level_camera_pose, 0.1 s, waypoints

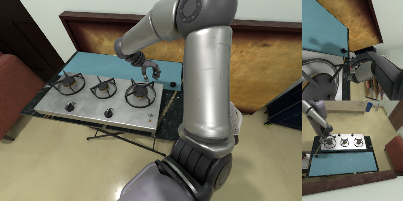R -2 415 425, 12 97 -21, 82 2 57, 25, tips 13 20 105, 18 58 105, 4 59 105, -11 59 102. Base. Head -40 55. Camera 1293, 0 82 57, 100 0 0
R500604356512597479582502557025t500500500i500500500m500500500r500500500 B500500500 E500500

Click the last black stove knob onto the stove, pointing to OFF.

R520609371517597485564500577026i500501500m499500500r500499500 E501500
